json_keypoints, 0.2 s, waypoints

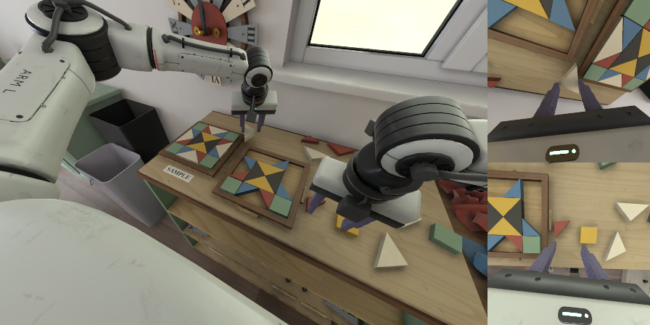R 378 -59 75, 20 -1 -98, -10 -100 0, 63. L 608 243 76, 38 20 -90, -48 88 0, 48. Base. Head 27 46. Camera 142 37 425, 62 31 -72, 45 -89 0
{"right": {"points": [354.6, -57.5, 192.2, 382.3, -17.9, 74.7, 374.2, -100.5, 74.3]}, "left": {"points": [562.5, 218.9, 184.5, 592.2, 273.2, 76.2, 624.5, 213.7, 76.5]}, "base": [0.0, 0.0, 0.000], "head": [0.469, 0.808]}

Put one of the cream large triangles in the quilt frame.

{"right": {"points": [362.3, -104.7, 192.7, 383.8, -66.0, 73.7, 371.3, -148.0, 73.7]}, "left": {"points": [512.2, 212.9, 184.0, 549.6, 259.7, 75.3, 571.2, 200.4, 75.5]}, "head": [0.471, 0.806]}
